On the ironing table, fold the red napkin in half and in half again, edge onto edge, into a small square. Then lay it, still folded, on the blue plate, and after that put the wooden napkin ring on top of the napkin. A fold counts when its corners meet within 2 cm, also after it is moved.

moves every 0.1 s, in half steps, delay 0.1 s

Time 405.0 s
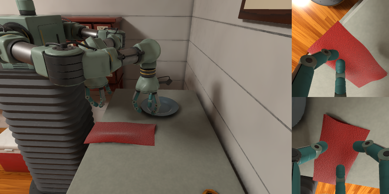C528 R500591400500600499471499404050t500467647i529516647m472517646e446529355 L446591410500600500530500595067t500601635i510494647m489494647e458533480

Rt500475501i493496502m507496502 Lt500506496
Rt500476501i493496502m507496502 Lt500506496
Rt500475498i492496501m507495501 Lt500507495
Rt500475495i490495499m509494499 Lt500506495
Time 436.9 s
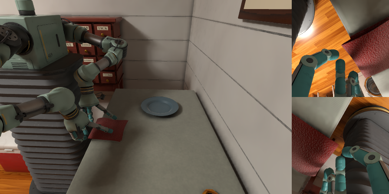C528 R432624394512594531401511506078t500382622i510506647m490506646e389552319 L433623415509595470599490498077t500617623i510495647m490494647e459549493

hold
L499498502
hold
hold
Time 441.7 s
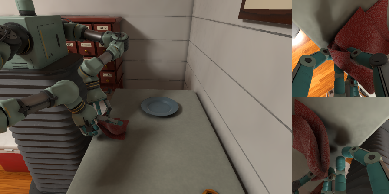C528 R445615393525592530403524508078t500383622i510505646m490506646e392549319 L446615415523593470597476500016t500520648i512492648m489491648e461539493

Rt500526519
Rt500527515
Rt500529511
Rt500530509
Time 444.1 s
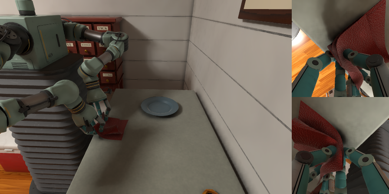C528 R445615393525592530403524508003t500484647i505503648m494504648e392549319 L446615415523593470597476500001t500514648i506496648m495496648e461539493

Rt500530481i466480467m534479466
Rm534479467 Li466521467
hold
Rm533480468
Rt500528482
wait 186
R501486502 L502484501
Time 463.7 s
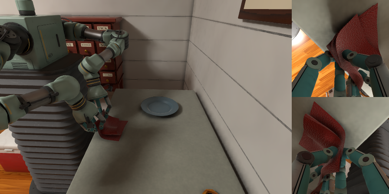C528 R447610393524593529403523508000t500487647i505502647m495503647e393548319 L448610415522593470597477500001t500512647i505496648m496496648e462536494

R536404505501498504500 L535404505499500504500
R546400508501498504500 L544400509
R553402513 L553402513e504428530
R560408517 L561408519
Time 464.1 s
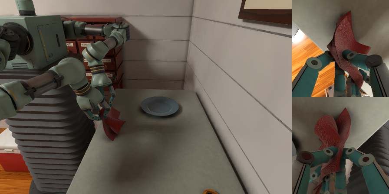C528 R453594394522593530402521507000t500487647i505502647m495503647e399544319 L454594415520593470598479500001t500512647i505496648m496496648e463526498

R567416526 L568416523
R574434538499500498500 L576434537499500498500
R582454550499502496500 L582454550
R584472560 L584472560499500496500
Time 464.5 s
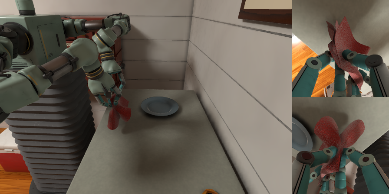C528 R465582398522593530402521507000t500487647i505502647m495503647e410541324 L466582419520593470598479500001t500512647i505496648m496496648e464516505

R586482566498502494500 L586482566498500494500
R587488568 L587488568500500494500
R587490568500500492500 L587490568500500494500
R587490568 L585492568500500494500
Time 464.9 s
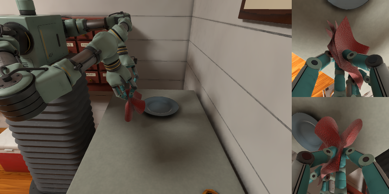C528 R480579409524593529403523508000t500487647i505502647m495503647e425541334 L481579430522593470597476500001t500512647i505496648m496496648e464514516

R586492566500502492500 L587492568500498494500
R588494565 L588494565498498494500
R589496563500502492500 L590496565498498494500
R591498561 L591500562498500494500
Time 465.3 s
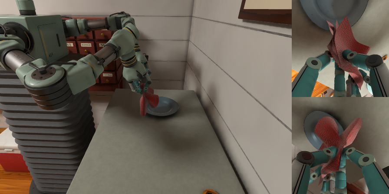C528 R495578419527592529404526508000t500487647i505502647m495503647e437541346 L496578441525592470596473500001t500512647i505496648m496496648e463515525

R592500556500500492500 L592500558500500494500
R591502554 L592502556500498494500
R588504551500502494500 L589502553500498494500
R583502548500502494500 L581502549500498494500
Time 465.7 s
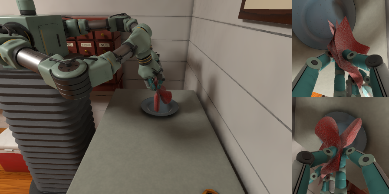C528 R511579429530591529405529508000t500487647i505502647m495503647e446540359 L512579450528591470596471501001t500512647i505496648m496496648e462517530

R574502544500502494500 L574502544500500494500
R564500537498502494500 L564500539498500494500
R552500532498500494500 L554500533
R542498524 L540500525499498496500
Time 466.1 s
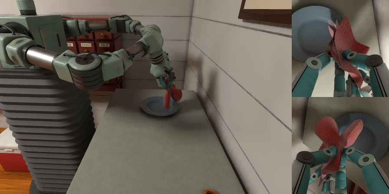C528 R524580436533590529406532509000t500487647i505502647m495503647e452539371 L525579457531590470595468501001t500512647i505496648m496496648e462519530

R529498517 L528500519
R517498510 L515498510
hold
hold
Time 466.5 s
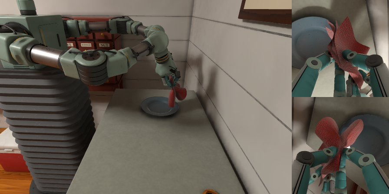C528 R530580439534590529406533509000t500487647i505502647m495504647e455538378 L530580460532590470594467501001t500512647i505496648m496496648e462520530

hold
hold
hold
hold
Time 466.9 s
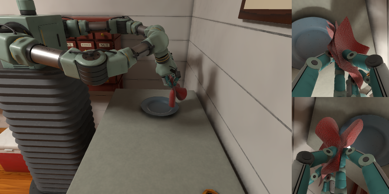C528 R530580439534590529406533509000t500487647i505502647m495504647e455538378 L531580460532590470594467502001t500512647i505496648m496496648e462520529

R496498499 L496496499
hold
hold
hold
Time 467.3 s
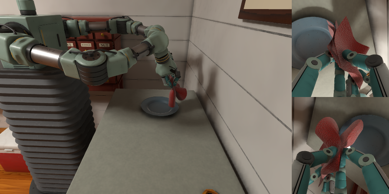C528 R530580439534590529406533509000t500487647i505502647m495503647e455538378 L530580460532590470594467502001t500512647i505496648m496496648e462520529

R498496499
hold
hold
hold
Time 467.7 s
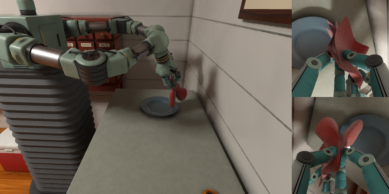C528 R530580439534590529406533509000t500487647i505502647m495504647e455538378 L530580460532590470594467502001t500512647i505496648m496496648e462520529

hold
hold
hold
hold
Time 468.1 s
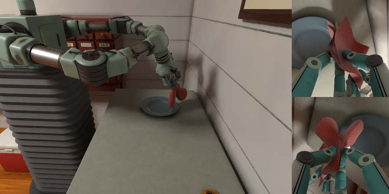C528 R530580439534590529406533509000t500487647i505502647m495504647e455538378 L530580460532590470594467502001t500512647i505496648m496496648e462520529

hold
hold
hold
hold
hold
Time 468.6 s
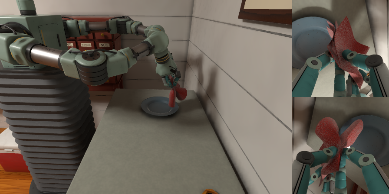C528 R530580439534590529406533509000t500487647i505502647m495504647e455538378 L530580460532590470594467502001t500512647i505496648m496496648e462520529

hold
R508504500501502498500 L508504500501500498500
R516512498501502496500 L518512499501500496500
R508524498501502496500 L510524499
R490532501500502494500 L490532501498500494500
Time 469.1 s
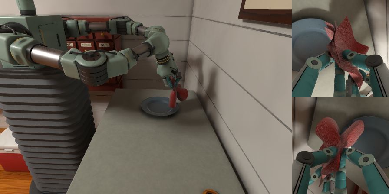C528 R532581438535589529407534510000t500487647i505502647m495504647e455539379 L532581460533589470594465501001t500512647i505496648m496496648e463521528

R465536501 L465538501
R451536503 L449538503499500496500
R443536503499500496500 L443538503
R443538503 L443540503501500498500
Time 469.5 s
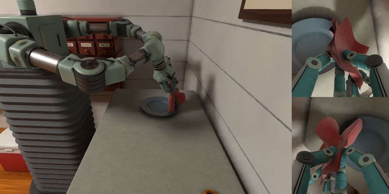C528 R527588439538588528407536511000t500487647i505502647m495504647e453544375 L528588460535588470593463502001t500512647i505496648m496496648e462525531

R445542502 L443544503
R447544502 L447544504
R449546501 L447544502
R449546501 L449546503
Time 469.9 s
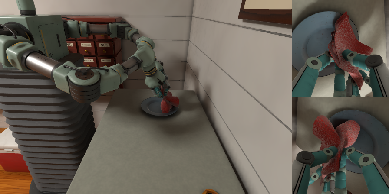C528 R518595439539588528408537510000t500487647i505502647m495504647e449550370 L519595461536588470593462501001t500512647i505496648m496496648e461528536

R449548501 L449548503e495526512
R451546503 L451548503
R455544504 L455544502
R463540502 L461540502
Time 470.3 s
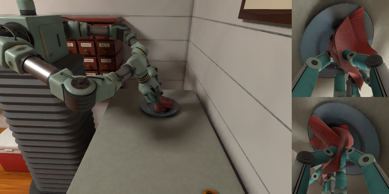C528 R510603440539588528408538510000t500487647i505502647m495504647e446556367 L511603461536588470593463501001t500512647i505496648m496496648e460532539

R469532502 L469532502
R475526500 L476526502
R484514500 L484514502
hold
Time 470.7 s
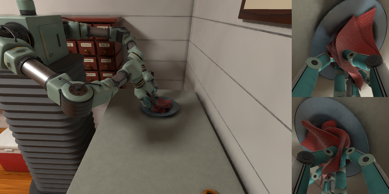C528 R505609440539588528408537510000t500487647i505502647m495504647e443560365 L506609461536588470593463501001t500512647i505496648m496496648e459536541

hold
hold
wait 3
R504486501 L504486499
R512472499501500498500 L512472499499500498500
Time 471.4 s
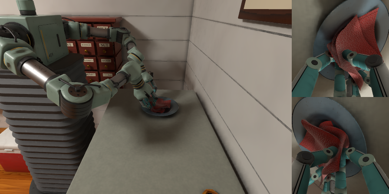C528 R505610440539588528408537510000t500487647i505502647m495504647e443561365 L506610461536588470593463501001t500512647i505496648m496496648e459537541

R523454500501500496500 L522454498499498496500
R531440498500500494500 L531440498498498494500
R537430498500502494500 L537430498500498492500
R539426498500502492500 L541426497500500492500
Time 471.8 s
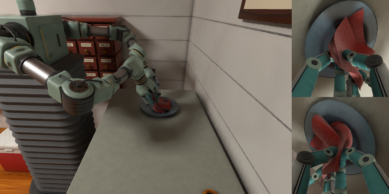C528 R509603439541587528409539510000t500487647i505502647m495504647e444558365 L510603461538587470592461502001t500512647i505496648m496496648e459533541

R543426499499502490500 L545426498499498490500
R549428497499502490500 L549430497499498490500
R555434498501502487500 L555434498499498488500e507468481
R562440498500502485500 L560440498498498486500
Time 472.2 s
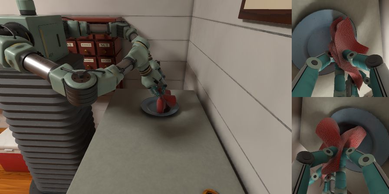C528 R517591439545585528411544511000t500487647i505502647m495504647e448551367 L518591460543585470590456503001t500512647i505496648m496496648e460527539

R564446497500502484500 L564446499500498484500
R565450497499502482500 L568452498499496482500
R569462496499502480500 L570464498499496480500
R569476496501504479500 L570478498499496480500
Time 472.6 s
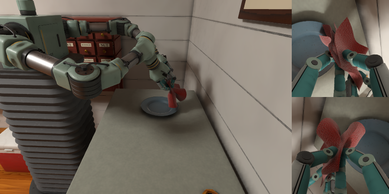C528 R529582439553580527415552512000t500487647i505502647m495504647e451547370 L530582460551581470585448504001t500512647i505496648m496496648e461523536

R564492497501504481500 L564494497499498482500
R555504498500504484500 L555502498498498484500
R543508499499502488500 L543506499498498486500
R531506498499502490500 L531506500
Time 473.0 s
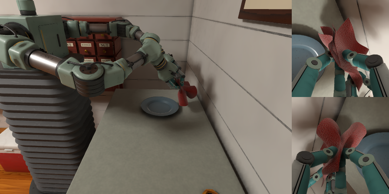C528 R540581438561574526421560514000t500487647i505502647m495504647e452547375 L541581460559575470580440506001t500512647i505496648m496496648e462525532

R516502500 L517502502500498494500
R506498498
L498498501499500498500
hold
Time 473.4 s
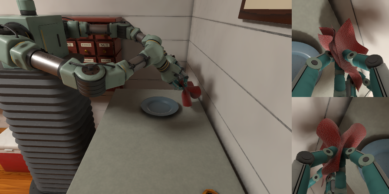C528 R544582438564572526423563514000t500487647i505502647m495504647e452548377 L545582460562573471578437507001t500512647i505496648m496496648e462527530

hold
hold
hold
hold
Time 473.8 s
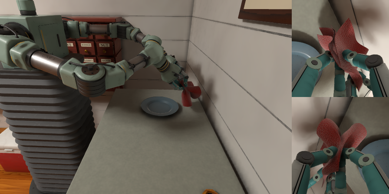C528 R544582438564572526423563514000t500487647i505502647m495504647e452548377 L545582459562573470577437507001t500512647i505496648m496496648e462528530

hold
hold
hold
hold
R488508501 L488508501
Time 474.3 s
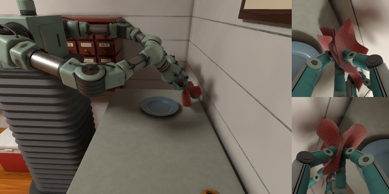C528 R544582438564572526423563514000t500487647i505502647m495504647e452548377 L544582459562573470577437507001t500512647i505496648m496496648e462528530

R478520502 L475518500
R463530502 L461530502
R453532502499498498500 L453532502
R445528502 L445528502
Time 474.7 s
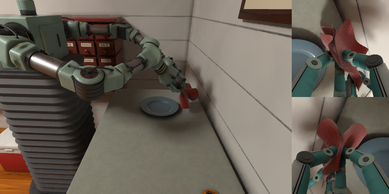C528 R540586438564572526424563514000t500487647i505502647m495504647e451551375 L541586460562573470577437507001t500512647i505496648m496496648e462529532

R438524502 L438522502
R437520504501500502500 L436520503e494510522
R438522502 L436522503501500502500e494508518
R441524503501500504500 L441524503501500504500e494510516
